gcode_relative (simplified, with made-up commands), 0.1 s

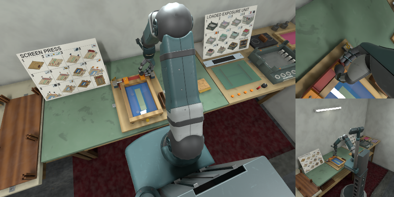R 578 -34 77, -3 60 -80, 3 -80 -60, 34, tips 15 23 124, 24 72 125, 6 72 125. Base. Camera 3 149 766, 47 -18 -87, -35 -94 0

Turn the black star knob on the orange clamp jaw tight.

G91 G1 X2.1 Y0.9 Z0.1 A0.1 B0.1 C12.0 S34.8
